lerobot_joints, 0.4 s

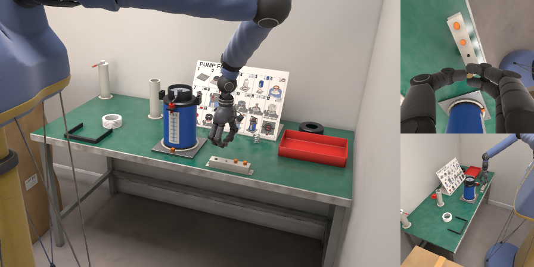R joints 82 72 -118 103 -55 -10 -36, 575 -577 102, 0 0 -100, -91 42 0, 0, tips 0 -12 157, 15 6 159, -15 10 160. Torso joints 873. Base. Camera -838 -967 846, 85 30 -43, 34 -94 2
{"j1.pos": 81.8, "j2.pos": 71.5, "j3.pos": -118.3, "j4.pos": 102.5, "j5.pos": -54.8, "j6.pos": -10.4, "j7.pos": -36.4, "grip.pos": 0, "thumb_x.pos": 0.0, "thumb_y.pos": -12.1, "thumb_z.pos": 157.5, "index_x.pos": 15.2, "index_y.pos": 6.2, "index_z.pos": 158.6, "middle_x.pos": -15.2, "middle_y.pos": 9.6, "middle_z.pos": 159.5, "t1.pos": 872.8, "forward.pos": 0.0, "left.pos": 0.0, "turn_left.pos": 0.0}

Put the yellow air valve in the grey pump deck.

{"j1.pos": 87.6, "j2.pos": 69.3, "j3.pos": -115.5, "j4.pos": 107.4, "j5.pos": -64.1, "j6.pos": -7.7, "j7.pos": -28.7, "grip.pos": 0, "thumb_x.pos": 0.0, "thumb_y.pos": -9.6, "thumb_z.pos": 155.8, "index_x.pos": 15.2, "index_y.pos": 5.5, "index_z.pos": 157.9, "middle_x.pos": -15.2, "middle_y.pos": 6.5, "middle_z.pos": 157.9, "t1.pos": 874.8, "forward.pos": 0.0, "left.pos": 0.0, "turn_left.pos": 0.0}
